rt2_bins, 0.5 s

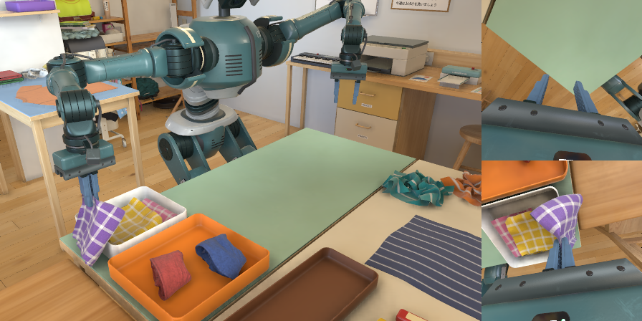R 270 -653 120, 0 -2 -100, -1 -100 2, 3. L 377 215 169, -1 0 -100, -87 -49 1, 49. Base. Camera 1028 -982 565, -62 66 -42, 73 69 -1

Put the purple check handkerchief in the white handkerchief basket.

0 128 147 120 121 128 127 255 128 128 128 128 128 128 140 128 128 128
